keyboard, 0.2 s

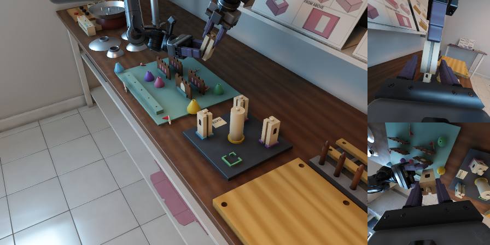R 76 463 1050, -33 92 23, 75 40 -52, 35. L 46 517 1072, 81 -7 -58, -58 0 -81, 56. Base. Camera 748, -2 61 79, 100 4 0

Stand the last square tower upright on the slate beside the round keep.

R> d9 r25 s7 x6
